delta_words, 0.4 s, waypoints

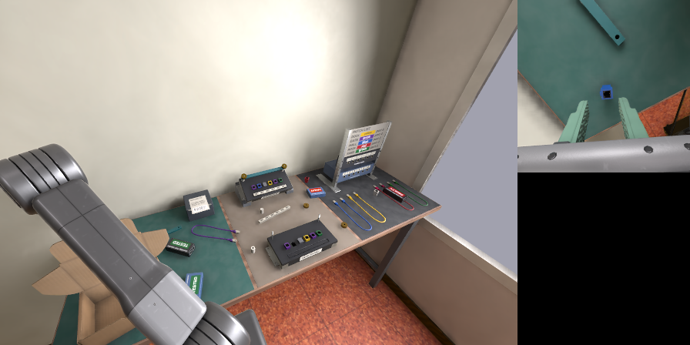R -621 634 520, 1 100 0, -5 0 -100, 38. Base. Camera 731, 0 57 82, 100 0 0

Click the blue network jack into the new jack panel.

R left 9 down 62 near 4 tipaway 0 B500500500
